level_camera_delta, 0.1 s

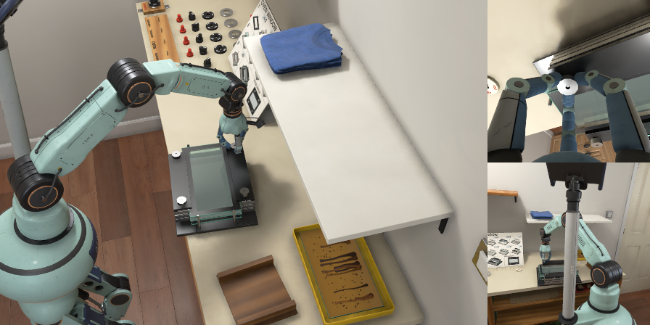R -72 1398 1379, 0 100 0, -67 0 -74, 22, tips 0 -20 146, 16 8 146, -17 9 146. Base. Camera 1491, -2 73 68, 100 3 0

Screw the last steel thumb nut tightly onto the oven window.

R500499499500476500502t500498500i502501500m498501500 B500500500
